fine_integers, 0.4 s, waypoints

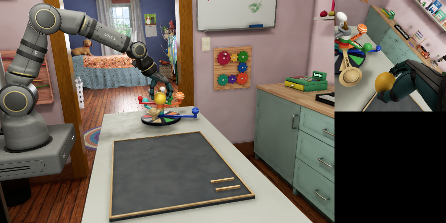R 536 152 169, -10 7 -99, 99 14 -9, 45, tips 13 9 105, 18 67 105, 3 67 106. Base. Camera 406 -877 421, 14 95 -29, 99 -16 -5
53629,15192,16911,-19877,-22737,163,4509,1320,935,10476,1801,6749,10531,304,6659,10555,0,0,0

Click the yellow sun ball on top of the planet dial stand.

54948,29154,20333,-19447,-24079,-15,3030,1405,2875,10179,1758,5473,10341,329,5879,10413,3,17,0
